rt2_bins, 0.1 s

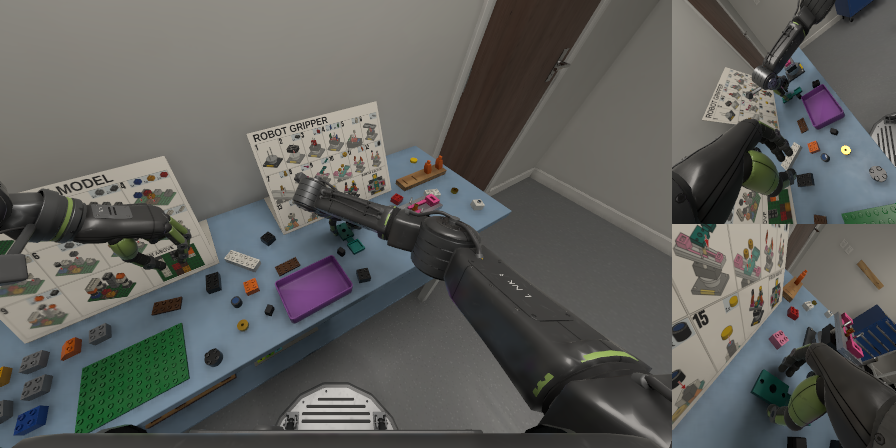R 569 -27 848, 0 -2 -100, 51 -86 2, 50, tips 15 14 124, 23 79 125, 6 80 125, -10 41 66, -22 39 59. L 334 300 1039, 0 1 -100, -64 77 0, 17, tips 15 -31 124, 24 -63 125, 7 -63 125, -10 -40 66, -21 -39 59. Base. Head 0 49. Camera 101 3 1402, 66 0 -75, 0 -100 0

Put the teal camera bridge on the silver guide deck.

0 127 129 125 129 128 128 121 128 128 128 128 128 128 128 128 128 128 128 128 128 128 128 128 128 128 128 128 128 211 128 128 128 128 128 128 128 128 128 128 128 128 128 128 128 128 128 128 128 128
